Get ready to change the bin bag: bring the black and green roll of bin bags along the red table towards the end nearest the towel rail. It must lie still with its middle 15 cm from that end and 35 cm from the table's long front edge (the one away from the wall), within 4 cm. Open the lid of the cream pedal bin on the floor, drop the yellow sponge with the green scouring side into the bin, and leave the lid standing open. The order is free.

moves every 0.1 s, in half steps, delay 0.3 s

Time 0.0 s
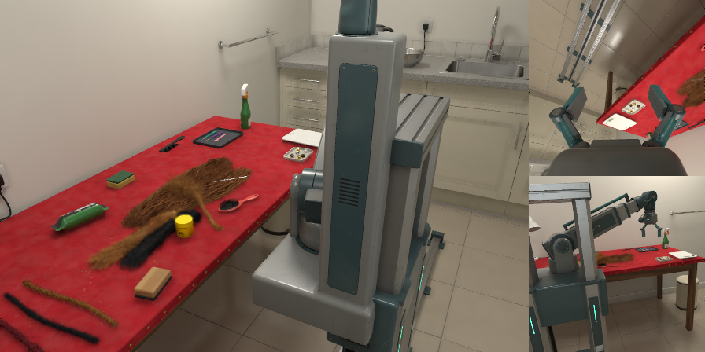C525 R572628617497599511401499486096e567581588

hold
R489500504500492500500
R473500506500480500500
R447502512499462498500
R424502518497444499500
R405504524497428499500
R393504525497420499500
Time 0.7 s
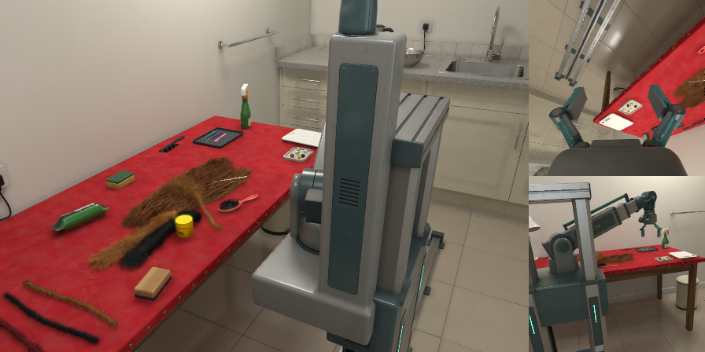C525 R569628618496599511403499477096e565581589

R388504525500416500500
R386504523500416500500
R385504521501414502500
R385506520501414502500
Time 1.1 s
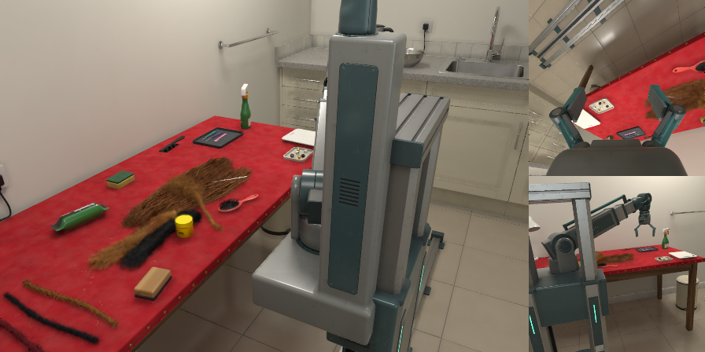C525 R552629622494600507421499439096e552581595

R384506518503414503500
R385508515504416505500
R385508513504416505500
R384510511504416505500
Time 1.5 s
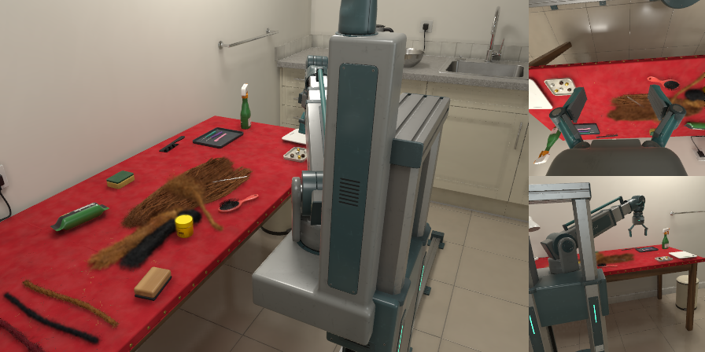C525 R533630625491599504460500408096e538581600

R383510509504414507500
R383510508506414506500
R384510505507416508500
R384512503507416508500
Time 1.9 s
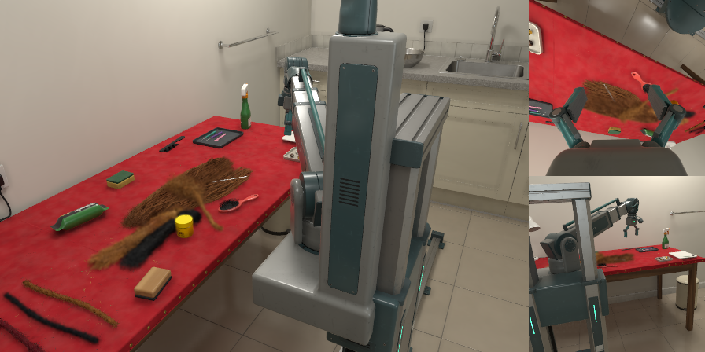C525 R514631627487599500507501400096e524583604

R383512501507416510500
R384514499507416510500
R384514497510416512500
R385514494510416512500
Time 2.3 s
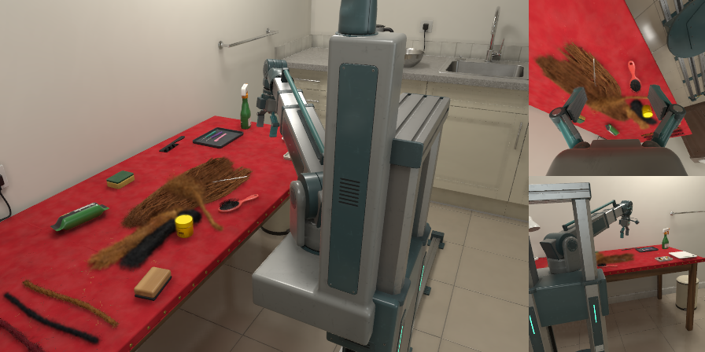C525 R494633628484599497553506416096e509584607

R384514490511416513500
R384516490511416513500
R385516488513416515500
R384518486513418515500
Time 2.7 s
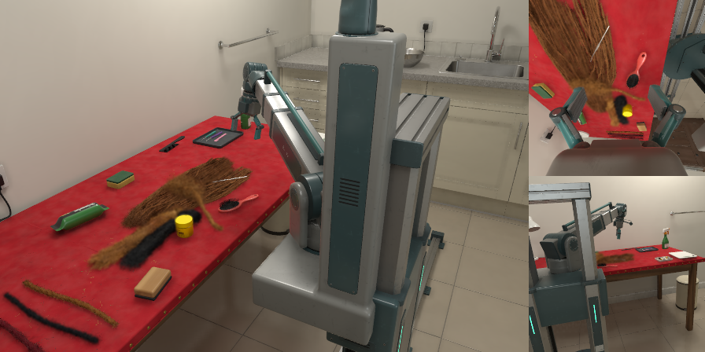C525 R475636627480598493586514451096e494586609

R386518484513418515500
R385518482514418517500
R386518479516418516500
R388520477516418518500
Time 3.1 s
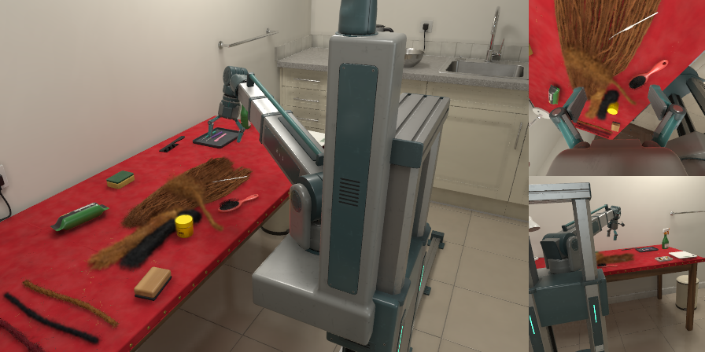C525 R456638625477597489597523497096e480589609

R387522475516418518500
R387522475517418520500
R389522472517418520500
R390522470517420520500
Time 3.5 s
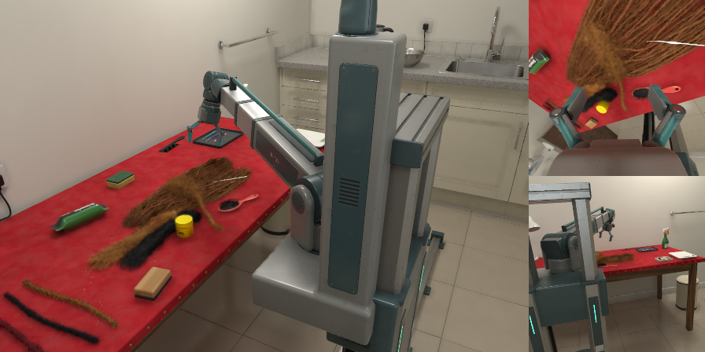C525 R437642622474595486585530543096e465593608

R391524467519420521500
R391522465519420521500
R390522463520420523500
R392524463520420523500
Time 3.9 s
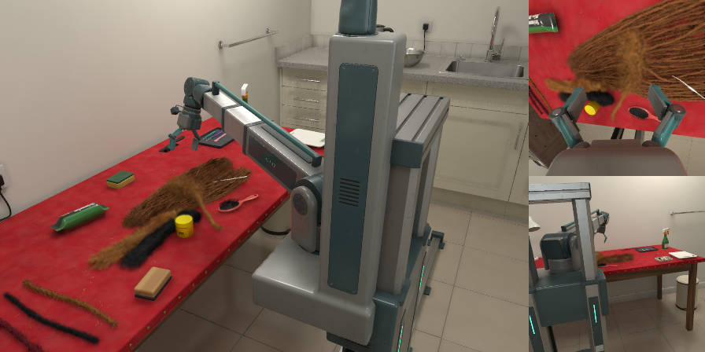C525 R419646617471594482552531579096e450596607

R394526462522422524500
R393526460523422526500
R394526458523422526500
R394528456523422526500
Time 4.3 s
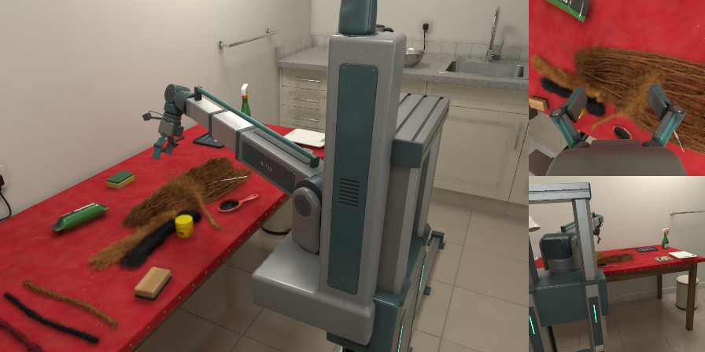C525 R401650611468592479507525597096e435601604

R393528452523424526500
R390528449523426526500
R391530446521432527500
R393530446519440526500
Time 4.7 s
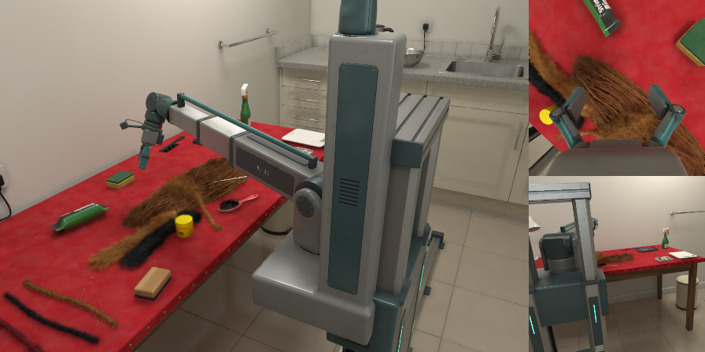C525 R383654604464590475461510592096e421605600

R408526454515452520500
R430518463511464515500
R455512478507478510500
hold
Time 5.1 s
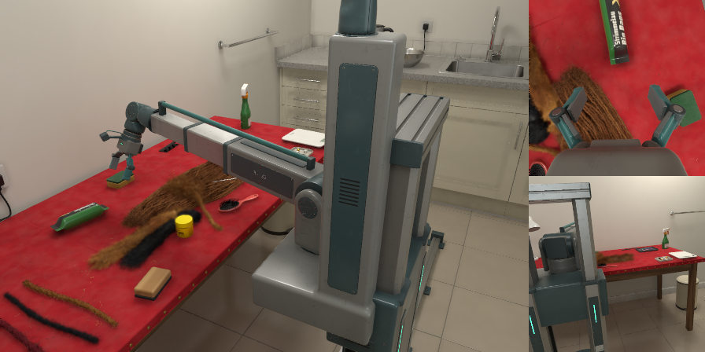C525 R365659595461588472431493572096e407611595

R492502496
hold
hold
hold
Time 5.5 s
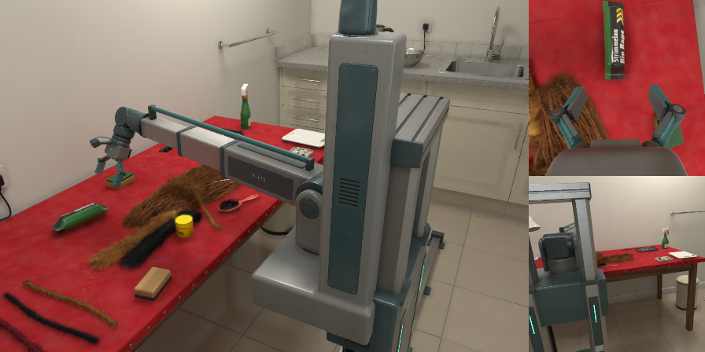C525 R360661592460587471425487565096e402612593

R484514482
R465530463
R443550438500502500500
R433560427
R433564427
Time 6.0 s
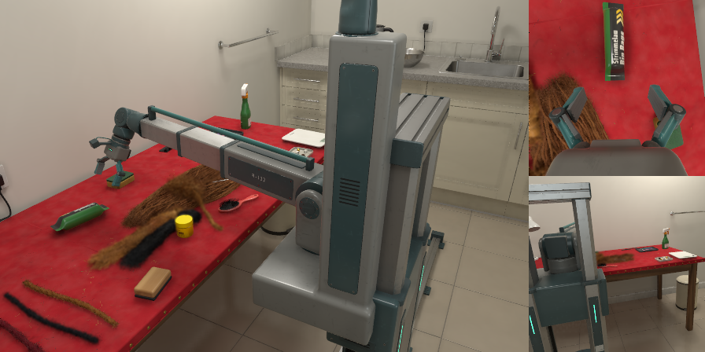C525 R358662590460587471425487565096e400614591

R440564437500502500500
R451562452
R459560463
R466556473
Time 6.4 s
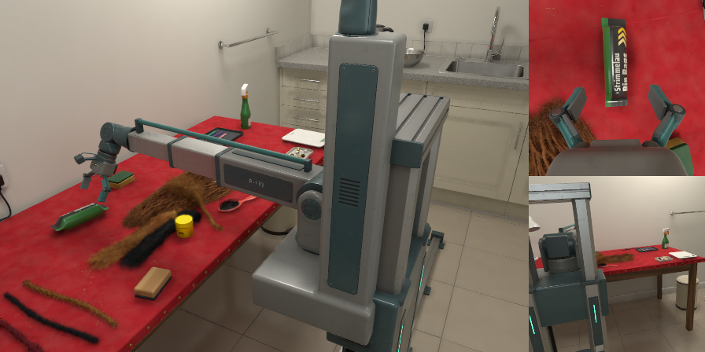C525 R347672579460587471425487565096e391623581

R473550479
R483534486
R492518494
hold
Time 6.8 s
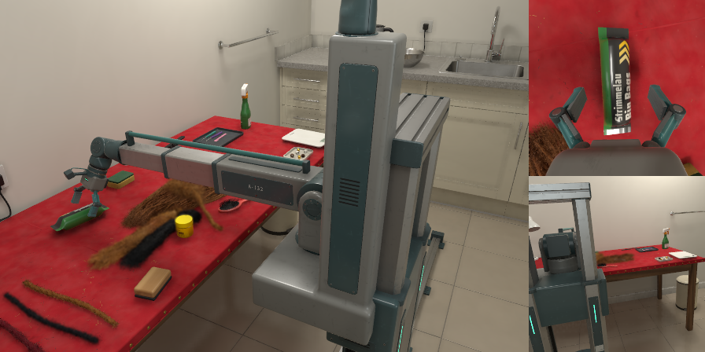C525 R341682573460587471426487566096e385631577

hold
hold
R500500500500500500460
R500500500500500500460
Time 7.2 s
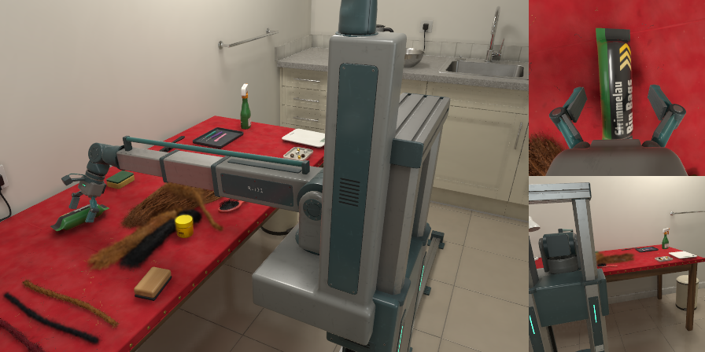C525 R340684572460587471426487566096e384633576

R500500500500500500460
R500500500500500500460
R500500500500500500460
R500500500500500500467
hold
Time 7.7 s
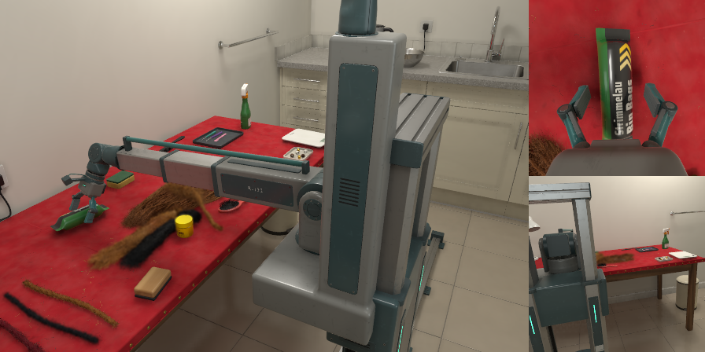C525 R340684572460587471426487566073e384633576

hold
hold
hold
hold
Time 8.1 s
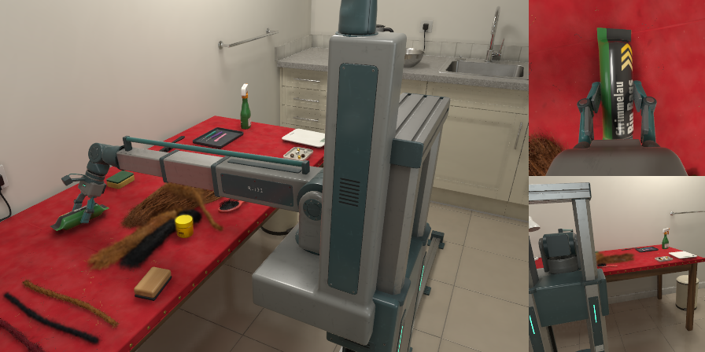C525 R340684572460587471426487566049e384633576

hold
R506474498500502500500
R511446494500504500500
R519410486500508500500
R523386474500510500500
R524382450498512501500
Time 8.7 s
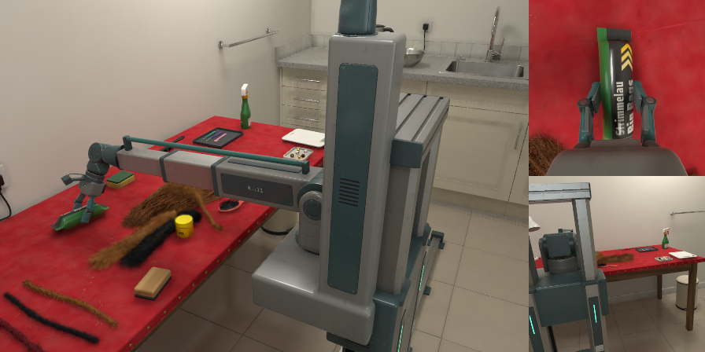C525 R340682572460587472426487567049e385631575

R522390424498512501500
R518416396498512501500
R513442376500512500500
R510466365500512500500
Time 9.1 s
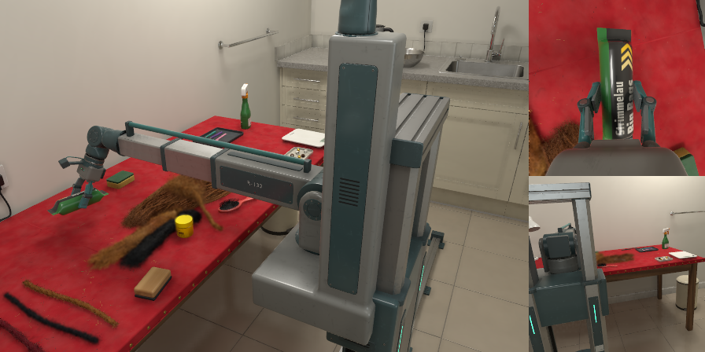C525 R344663565458587474431488571049e390615568

R506480360500512500500
R506488358500512500500
R503490356498512501500
R505490356498510501500
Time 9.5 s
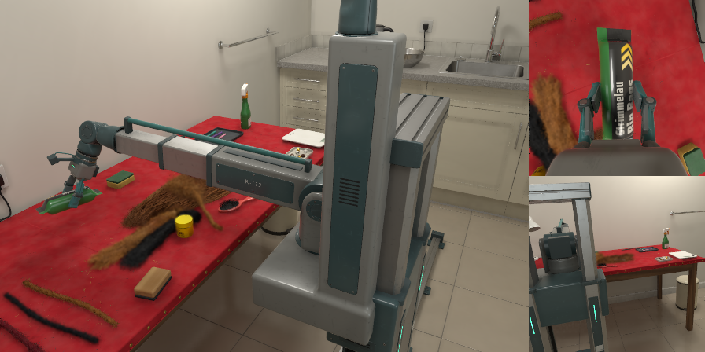C525 R346656544456587477436488576049e394608547

R504490358499510503500
R504490360500510500500
R505492364500510500500
R504492379500508500500
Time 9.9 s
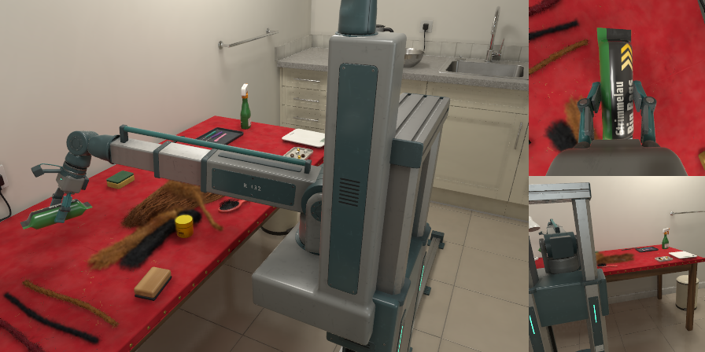C525 R346654520455587480441488580049e396607525

R503494403498506501500
R502494439
R501496470498502501500
hold
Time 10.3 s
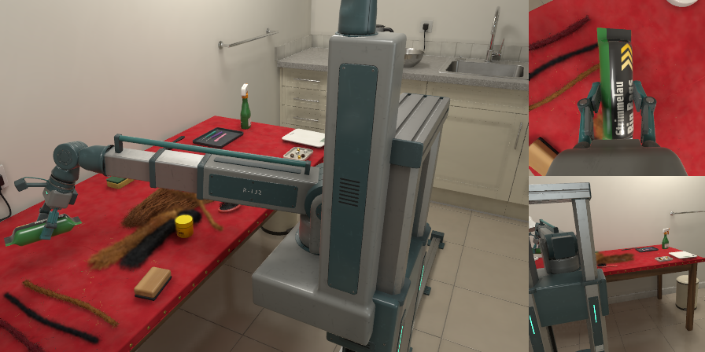C525 R347653500454587483445487583049e398606506

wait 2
B500499500
B500497500
B500493500
B500488500
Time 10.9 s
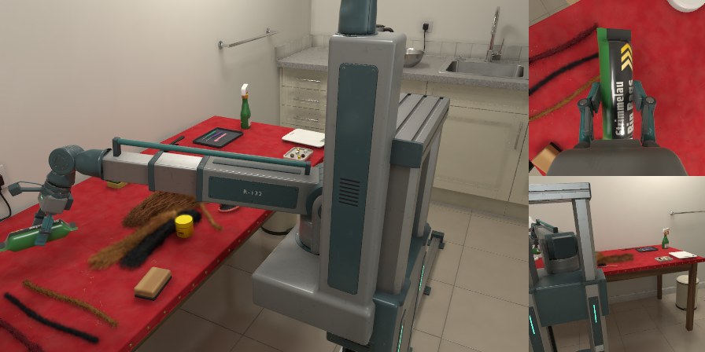C525 R347653496453587483446488583049e398606503

B500483500
B500479500
B500476500
B500472500
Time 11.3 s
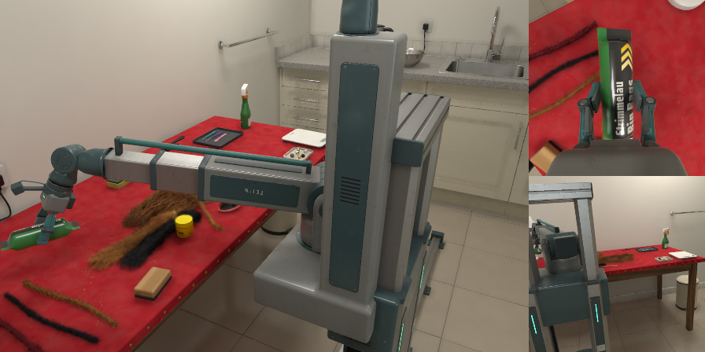C525 R348653499453587483446488583049e400606507

B500468500
B500464500
B500460500
B500457500
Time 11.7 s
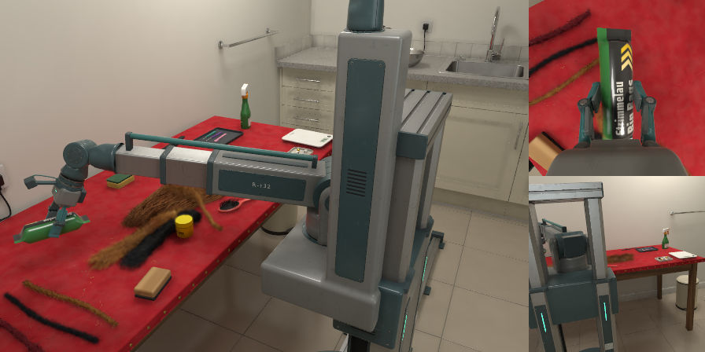C525 R353653508453587483446488583049e406606517

B500453500
B500450500
B500446500
B500443500
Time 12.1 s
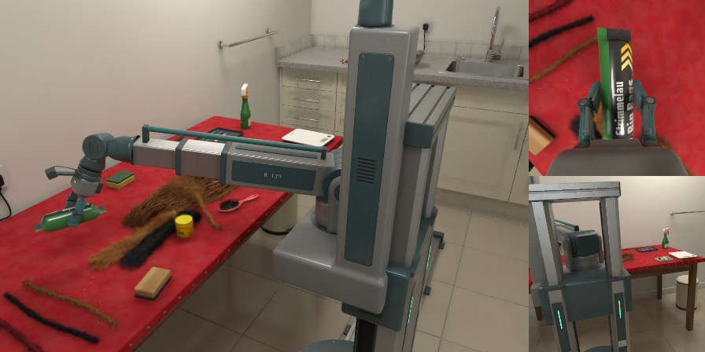C525 R362653523453587483446488583049e414606532

B500441500
B500438500
B500435500
B500433500
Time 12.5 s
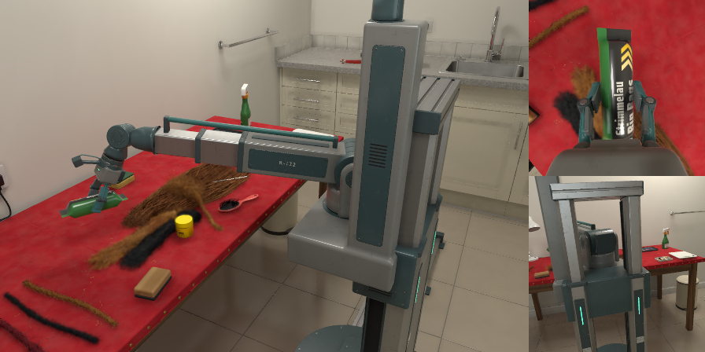C525 R372653542453587483446488583049e425606552

B500431500
B500428500
B500426500
B500425500
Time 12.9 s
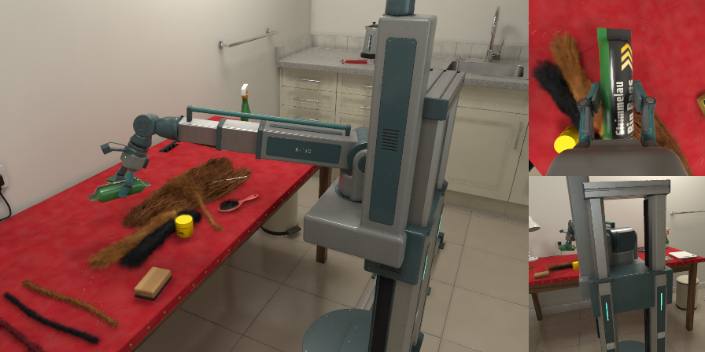C525 R386653566453587483446488583049e439606576

B500424500
B500422500
B500421500
B500420500
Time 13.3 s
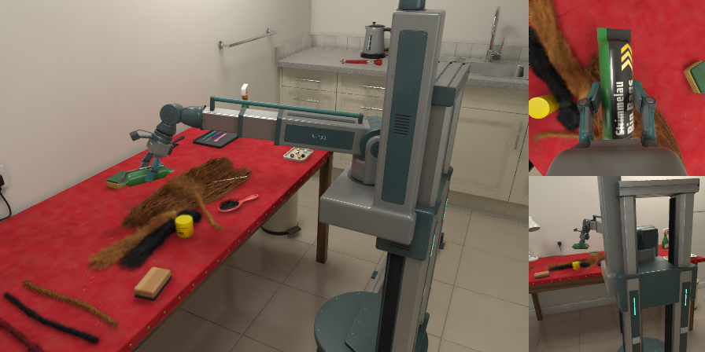C525 R400653592453587483446488583049e453606603

B500420501
B500419501
B500419500
B500419500
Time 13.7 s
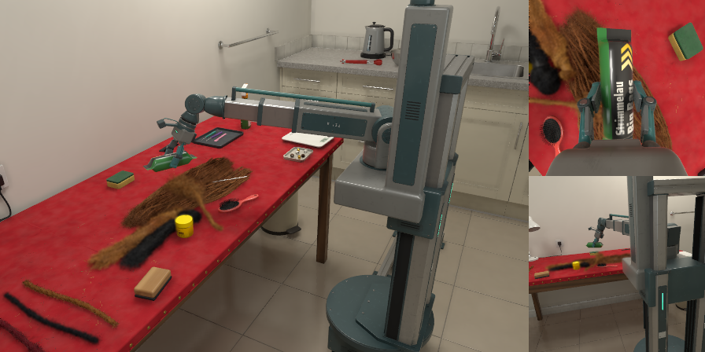C525 R416653621453587483446488583049e469606631

B499420500
B499420500
B500421500
B501421500
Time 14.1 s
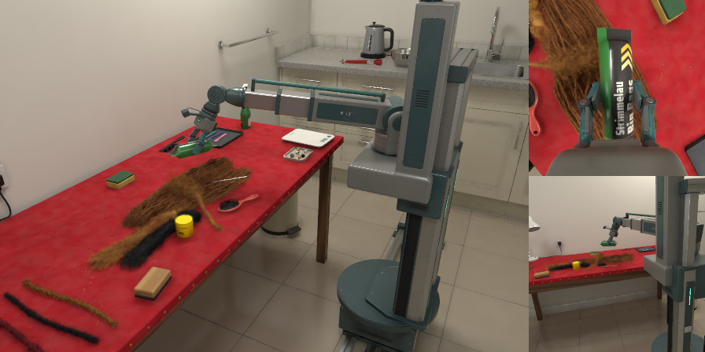C525 R432653650453587482446488583049e486606660

B500423500
B499424500
B500426500
B500427500
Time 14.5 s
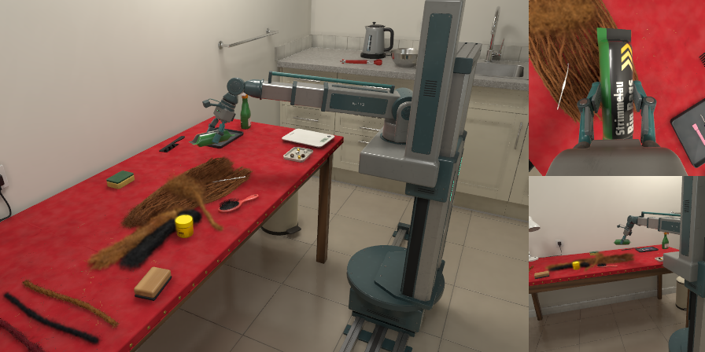C525 R448653678453587482446488583049e501606689

B500429500
B500431500
B500434500
B500437500
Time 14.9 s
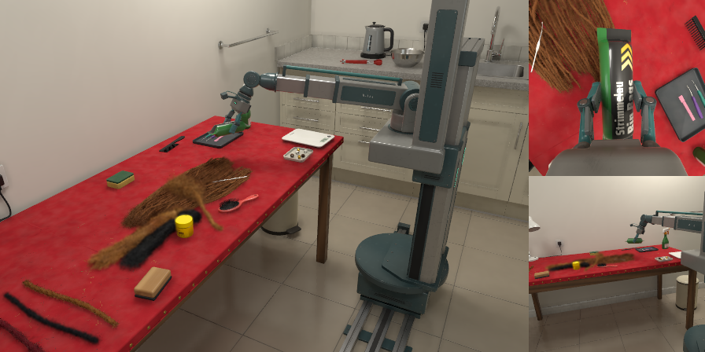C525 R463653705454587482446488583049e516606715

B500439500
B499442500
B500445500
B500448500
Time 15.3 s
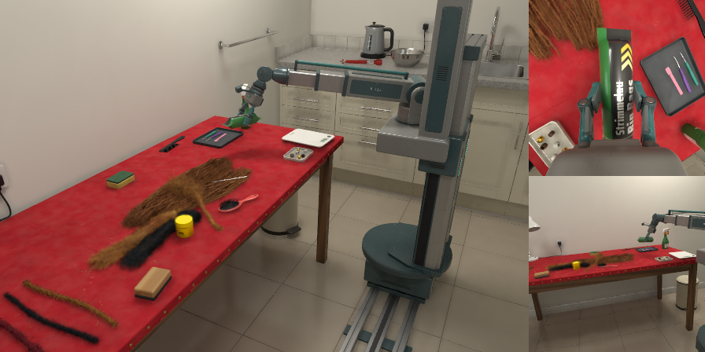C525 R476653728453587482446488583049e529606738

B500451500
B500455500
B500458500
B500462500
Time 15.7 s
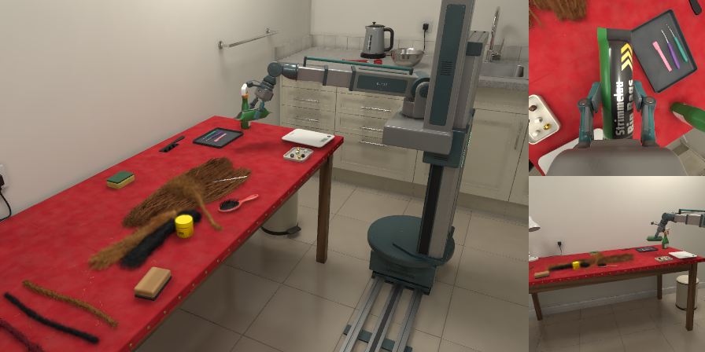C525 R487653748454587482446488583049e539606757

B500466500
B500470500
B500474500
B500477500
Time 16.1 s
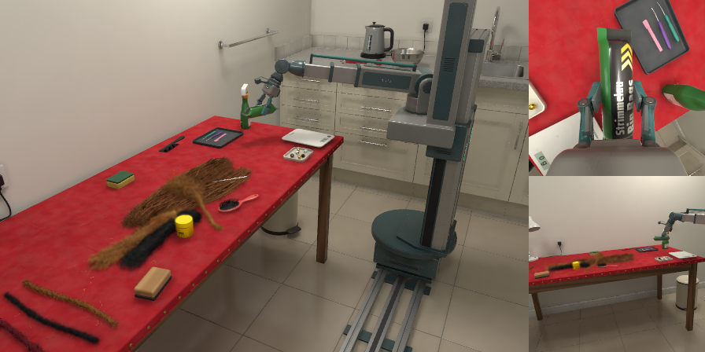C525 R495653763453587482446488583049e547606771

B500481500
B500486500
B500490500
B500494500
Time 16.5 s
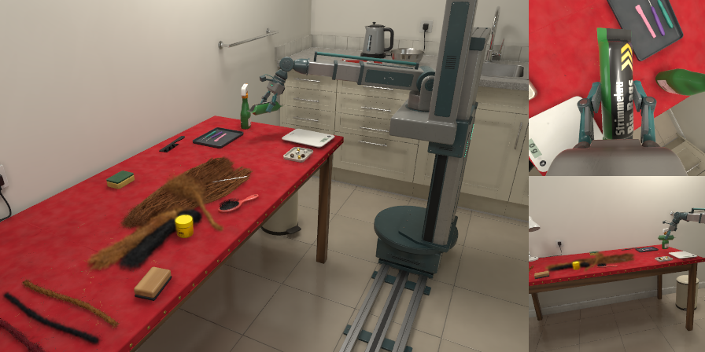C525 R500653772453587482446488583049e552606779

hold
hold
hold
hold
